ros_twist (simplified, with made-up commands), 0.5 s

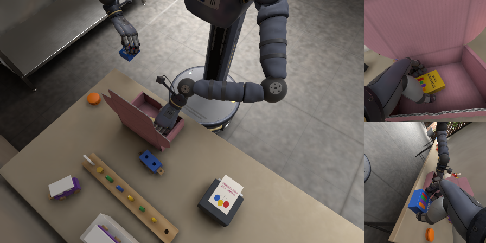R 409 -196 139, 34 13 -93, -3 99 13, 51, tips 15 14 125, 20 79 125, 4 80 126, -13 76 122, -27 75 110. L 590 96 26, 21 -35 -91, -96 -26 -12, 68, tips 15 -5 125, 21 -88 125, 4 -88 125, -12 -89 122, -27 -90 109. Base. Camera 863 446 898, -37 -27 -89, -61 79 1

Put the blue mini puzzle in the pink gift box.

right_twist: {linear: {x: 0.091, y: 0.166, z: -0.001}, angular: {x: 0.00, y: 0.00, z: 0.00}}
right_gripper: {position: 0.036}
right_thumb: {thumb_x: 0.000, thumb_y: 0.000, thumb_z: 0.000}
right_index: {index_x: 0.000, index_y: 0.000, index_z: 0.000}
right_middle: {middle_x: 0.000, middle_y: 0.000, middle_z: 0.000}
right_ring: {ring_x: 0.000, ring_y: 0.000, ring_z: 0.000}
right_little: {little_x: 0.000, little_y: 0.000, little_z: 0.000}
left_twist: {linear: {x: -0.002, y: 0.022, z: 0.154}, angular: {x: 0.05, y: -0.05, z: -0.07}}
left_gripper: {position: 0.068}
left_thumb: {thumb_x: 0.000, thumb_y: 0.000, thumb_z: 0.000}
left_index: {index_x: 0.000, index_y: 0.000, index_z: 0.000}
left_middle: {middle_x: 0.000, middle_y: 0.000, middle_z: 0.000}
left_ring: {ring_x: 0.000, ring_y: 0.000, ring_z: 0.000}
left_little: {little_x: 0.000, little_y: 0.000, little_z: 0.000}
cmd_vel: {linear: {x: 0.000, y: 0.000}, angular: {z: 0.000}}
